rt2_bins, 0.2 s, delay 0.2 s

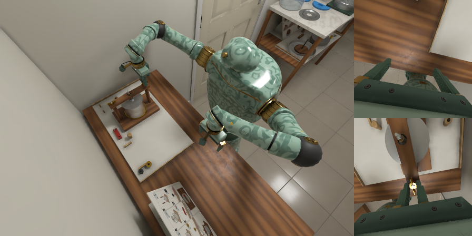R 463 -338 229, 1 9 -100, -1 -100 -9, 18. L 399 139 213, -1 0 -100, 1 -100 0, 110. Base. Camera 709 317 1004, -28 -40 -87, -80 61 -2

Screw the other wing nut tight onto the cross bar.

0 128 128 129 128 128 128 255 128 128 128 128 128 128 0 128 128 128
